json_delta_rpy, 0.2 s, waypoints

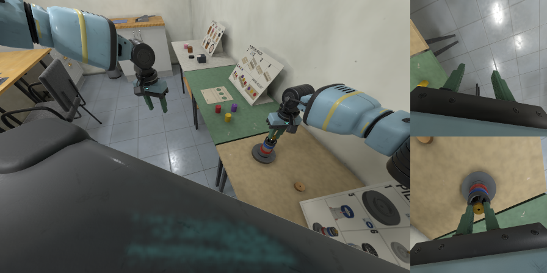R 585 -105 153, 1 0 -100, -41 91 0, 22. L 449 389 260, 0 0 -100, -10 99 0, 55. Camera 95 29 629, 59 24 -77, 38 -92 0

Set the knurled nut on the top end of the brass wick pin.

{"right": {"position": {"x": 0.0, "y": 0.0, "z": -7.0}, "rotation": {"roll": 0.0, "pitch": 0.0, "yaw": 0.5}, "grip": 0.12}, "left": {"position": {"x": 0.1, "y": 0.0, "z": -0.1}}}
